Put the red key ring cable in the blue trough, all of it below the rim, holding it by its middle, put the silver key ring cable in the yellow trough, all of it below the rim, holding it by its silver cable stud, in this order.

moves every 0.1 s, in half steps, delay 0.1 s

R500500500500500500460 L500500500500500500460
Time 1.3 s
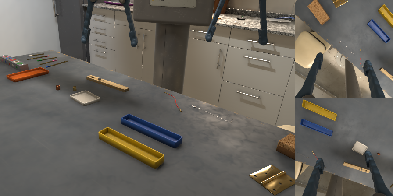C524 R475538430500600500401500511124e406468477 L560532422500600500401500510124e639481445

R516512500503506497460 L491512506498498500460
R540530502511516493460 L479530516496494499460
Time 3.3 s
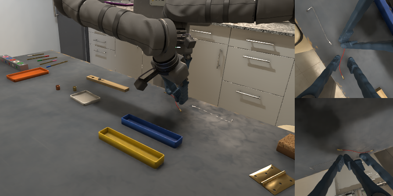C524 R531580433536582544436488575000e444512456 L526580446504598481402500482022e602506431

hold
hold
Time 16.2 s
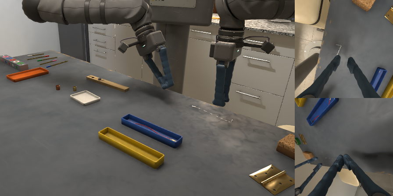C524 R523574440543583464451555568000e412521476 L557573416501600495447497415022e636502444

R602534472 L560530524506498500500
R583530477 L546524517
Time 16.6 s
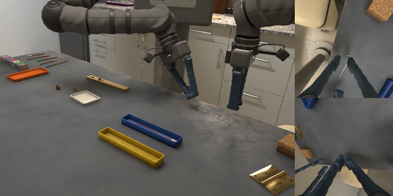C524 R542580436543583464451555568000e430526466 L568578420501600499448500415022e645504451

hold
hold
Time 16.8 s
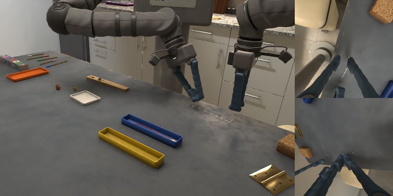C524 R545581435543583464451555568000e433527465 L570579421500600500448500415022e646504452

hold
R500512500
R499522502 L500500500
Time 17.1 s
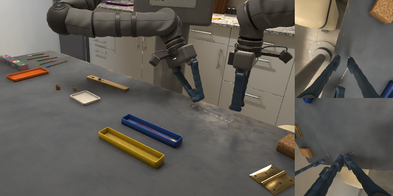C524 R545581435543582463452555568000e433527466 L570579421500600500448500414022e646504452

R499528502
R500524500
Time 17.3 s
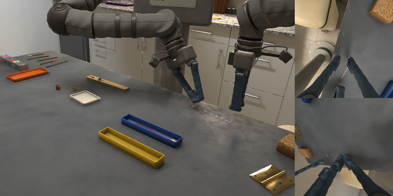C524 R545582435543582463452555568000e433528466 L570579421500600500448500414022e646504452

R500518498
R500516500
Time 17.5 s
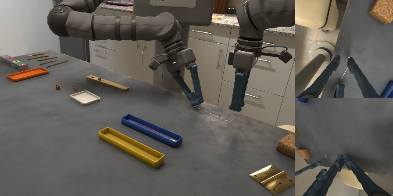C524 R544585435543582463452555568000e433529467 L570579421500600500448500414022e646504452

R500510502
R501508504
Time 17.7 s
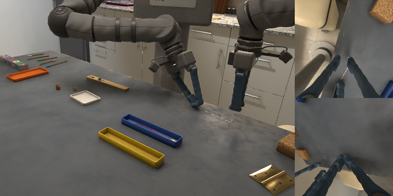C524 R545586435543582463452556568000e433530467 L570579421500600500448500414022e646504452

R503508505
R504508507
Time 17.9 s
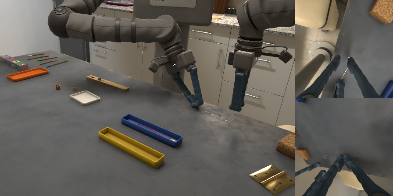C524 R545586435543582463452556567000e433530467 L570579421500600500448500414022e646504452

R504508507
R504508507
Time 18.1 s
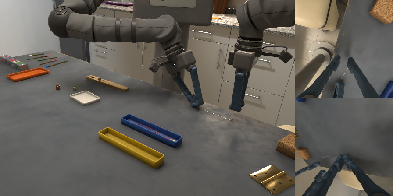C524 R545586435543582463452556567000e433530467 L570579421500600500448500414022e646504452

hold
hold
